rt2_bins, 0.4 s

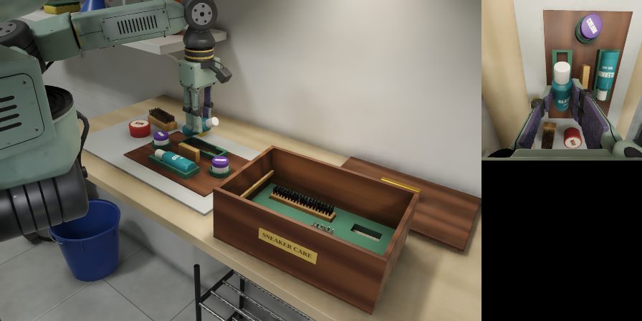R 680 150 91, 0 1 -100, -100 0 0, 31. Base. Camera 72 -437 462, 69 53 -49, 62 -79 3

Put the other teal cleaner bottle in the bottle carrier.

0 128 127 111 128 128 128 255 128 128 128
